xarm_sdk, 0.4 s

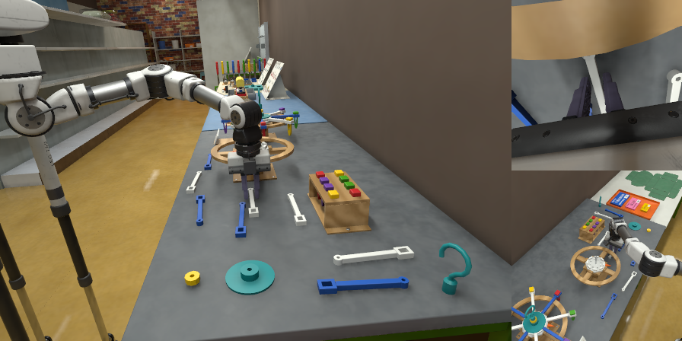R 821 -17 16, 0 1 -100, 99 12 0, 19. Base. Camera 896 -827 402, -7 93 -36, 100 5 -6
arm.set_servo_cartesian([821.5, -16.8, 16.0, 180.0, -0.5, 96.6])
arm.set_gripper_position(146)
base.move(0.0, 0.0, 0.0)

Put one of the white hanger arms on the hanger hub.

arm.set_servo_cartesian([821.5, -16.8, 20.0, 180.0, -0.5, 96.7])
arm.set_gripper_position(0)
